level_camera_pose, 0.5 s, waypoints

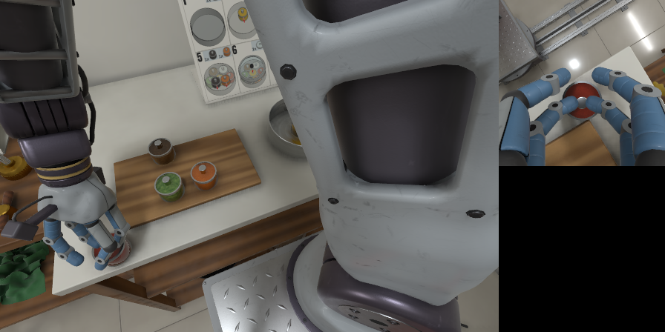R -257 408 109, -7 90 -43, -99 0 15, 23, tips 18 -20 147, 18 19 147, -18 12 144, -18 -12 144. Camera 472, 0 82 57, 100 0 0
R436602277493590457401500515023t500500500i500500500m500500500r500500500

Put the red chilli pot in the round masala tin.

R444584284m500483492r500517492
